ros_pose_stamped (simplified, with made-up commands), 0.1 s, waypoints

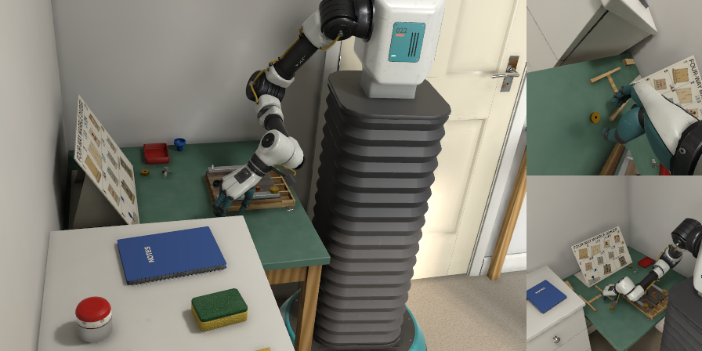R 221 -461 74, -22 -15 -96, 53 -85 1, 54, tips 15 15 125, 24 85 125, 6 82 125, -10 41 66, -22 39 59. Base. Camera 1619 -544 978, -87 10 -49, 8 99 6
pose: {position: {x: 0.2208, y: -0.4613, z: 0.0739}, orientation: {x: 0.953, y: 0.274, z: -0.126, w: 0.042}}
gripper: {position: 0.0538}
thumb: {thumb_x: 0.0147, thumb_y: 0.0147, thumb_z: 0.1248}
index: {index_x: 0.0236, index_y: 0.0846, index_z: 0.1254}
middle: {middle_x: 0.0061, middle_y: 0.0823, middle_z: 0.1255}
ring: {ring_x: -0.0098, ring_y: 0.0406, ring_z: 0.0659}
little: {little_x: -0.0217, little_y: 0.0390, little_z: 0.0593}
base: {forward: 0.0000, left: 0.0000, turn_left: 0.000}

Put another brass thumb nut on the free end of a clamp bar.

pose: {position: {x: 0.2202, y: -0.4615, z: 0.0628}, orientation: {x: 0.980, y: 0.196, z: -0.037, w: 0.008}}
gripper: {position: 0.0441}
thumb: {thumb_x: 0.0147, thumb_y: 0.0173, thumb_z: 0.1248}
index: {index_x: 0.0236, index_y: 0.0764, index_z: 0.1256}
middle: {middle_x: 0.0061, middle_y: 0.0750, middle_z: 0.1255}
ring: {ring_x: -0.0100, ring_y: 0.0408, ring_z: 0.0651}
little: {little_x: -0.0213, little_y: 0.0394, little_z: 0.0587}
base: {forward: 0.0000, left: 0.0001, turn_left: 0.000}
